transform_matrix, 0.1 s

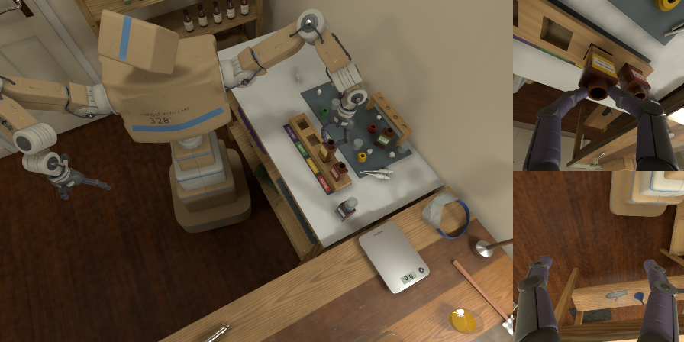R 301 -362 185, 0 0 -100, 0 100 0, 126, tips 0 -74 146, 0 74 147. L 317 565 165, 18 -20 -96, 73 69 0, 25, tips 0 21 146, 0 -21 147. Base. Camera 823 144 1145, -42 10 -90, 25 97 -1
right matrix: -1.000 0.001 -0.002 0.301 0.001 1.000 0.000 -0.362 0.002 0.000 -1.000 0.185; gripper: 0.126; thumb: 0.000 -0.074 0.146; index: 0.000 0.074 0.147
left matrix: -0.663 0.726 0.184 0.317 0.699 0.688 -0.196 0.565 -0.268 -0.001 -0.963 0.165; gripper: 0.025; thumb: 0.000 0.021 0.146; index: 0.000 -0.021 0.147
base: 0.000 0.000 0.000

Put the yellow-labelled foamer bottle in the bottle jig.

right matrix: -1.000 0.001 -0.001 0.301 0.001 1.000 0.000 -0.362 0.001 0.000 -1.000 0.185
left matrix: -0.663 0.726 0.183 0.317 0.700 0.687 -0.195 0.564 -0.267 -0.001 -0.964 0.158; gripper: 0.010; thumb: 0.000 0.014 0.144; index: 0.000 -0.012 0.144
